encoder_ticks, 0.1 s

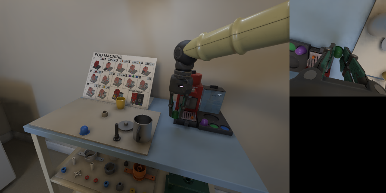R joints 118 45 53 98 -73 -71 46, 783 -274 87, 1 0 -100, 4 100 0, 24. Torso joints 548. Camera 279 -238 341, 91 18 -38, 22 -97 7
3390,2557,2649,3163,1223,1241,2572,24,548

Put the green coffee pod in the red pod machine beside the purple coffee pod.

3401,2598,2636,3149,1218,1225,2521,19,549
